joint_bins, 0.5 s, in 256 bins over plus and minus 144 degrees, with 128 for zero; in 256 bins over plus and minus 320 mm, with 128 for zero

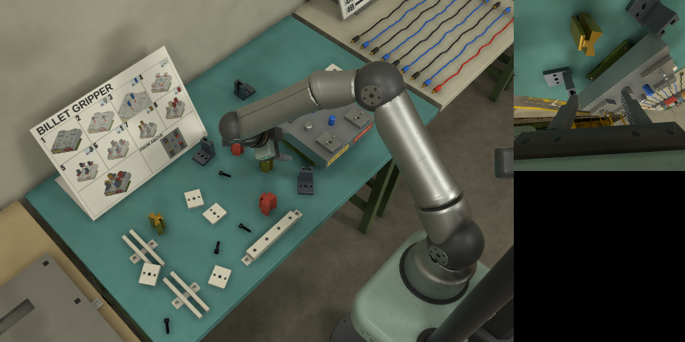R joints 7 42 31 95 -52 85 -1, 534 1 125, -17 -64 -75, 76 -57 31, 66. Torso joints 539. Base. Camera -17 663 1251, 40 -40 -82, -71 -71 0

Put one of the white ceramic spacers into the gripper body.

130 127 132 129 139 112 150 152 128 128 128 128
